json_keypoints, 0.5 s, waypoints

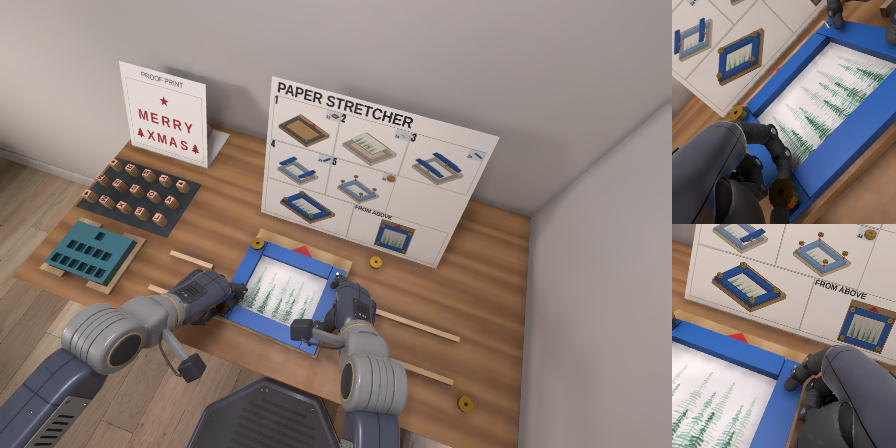R 406 -59 846, 1 43 -90, 100 -2 0, 44, tips 17 8 124, 15 89 124, 6 43 74, -10 40 66, -22 39 59. L 338 129 833, 0 0 -100, -97 25 0, 8, tips 9 -31 107, 26 -62 108, 7 -45 70, -10 -41 62, -22 -40 56. Base. Camera 261 -104 1470, 45 12 -88, 33 -94 4
{"right": {"points": [405.5, -111.0, 954.7, 374.4, -58.6, 846.5, 438.2, -60.1, 846.2], "thumb": [17.4, 7.6, 123.9], "index": [15.2, 89.3, 124.0], "middle": [6.4, 43.5, 74.4], "ring": [-9.8, 40.1, 66.2], "little": [-21.6, 39.0, 59.4]}, "left": {"points": [337.6, 128.7, 953.1, 324.0, 132.0, 833.1, 351.0, 125.1, 833.1], "thumb": [9.1, -30.6, 106.9], "index": [26.1, -62.0, 107.9], "middle": [6.6, -44.9, 69.5], "ring": [-10.0, -41.3, 61.8], "little": [-21.8, -40.5, 56.0]}, "base": [0.0, 0.0, 0.000]}

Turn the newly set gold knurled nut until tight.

{"right": {"points": [404.3, -110.1, 946.7, 378.9, -58.6, 838.5, 427.8, -59.7, 837.6], "thumb": [15.4, 9.5, 123.8], "index": [14.8, 85.7, 124.0], "middle": [6.4, 43.5, 74.6], "ring": [-9.8, 40.1, 66.3], "little": [-21.6, 38.8, 59.8]}, "left": {"points": [338.1, 128.9, 952.3, 322.9, 132.6, 832.3, 353.0, 124.9, 832.2], "thumb": [5.7, -28.2, 106.1], "index": [29.8, -64.5, 107.2], "middle": [6.6, -44.9, 68.7], "ring": [-10.1, -41.2, 61.9], "little": [-21.0, -40.6, 55.3]}, "base": [0.1, 0.0, 0.000]}
